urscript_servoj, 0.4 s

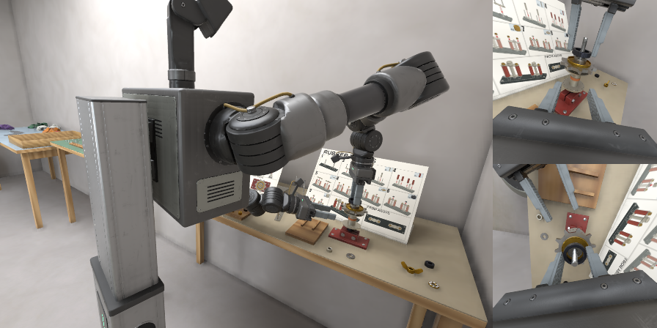R joints 113 24 -127 91 -63 20 -152, 576 -240 162, 0 0 -100, 79 61 0, 42. L joints 44 4 -94 95 35 -40 -144, 517 -184 102, 72 -67 -17, -68 -73 0, 50. Torso joints 776. Base. Camera -235 -571 488, 64 72 -27, 76 -65 5
servoj([1.9700, 0.4126, -2.2117, 1.5891, -1.0929, 0.3560, -2.6495]) # right
rq_move(158) # right
servoj([0.7711, 0.0666, -1.6376, 1.6608, 0.6115, -0.6908, -2.5117]) # left
rq_move(140) # left
set_torso([0.776])
set_base([0.000, 0.000, 0.0000])

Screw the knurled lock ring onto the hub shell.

servoj([1.9583, 0.4320, -2.2101, 1.5531, -1.0796, 0.4080, -2.6908]) # right
rq_move(183) # right
servoj([0.7712, 0.0653, -1.6373, 1.6587, 0.6102, -0.6907, -2.5107]) # left
